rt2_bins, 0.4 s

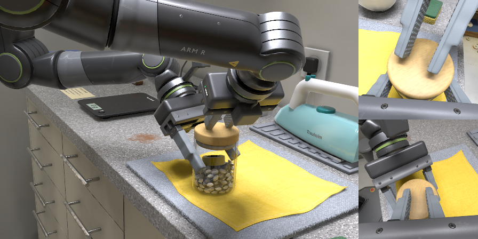R 536 157 137, -36 63 -69, 86 50 1, 24. L 533 157 70, 62 -45 -64, -59 -81 0, 74. Camera 610 -489 352, -20 93 -32, 97 23 3

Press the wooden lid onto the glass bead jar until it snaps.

0 130 129 134 130 128 128 199 129 128 127 129 129 128 106
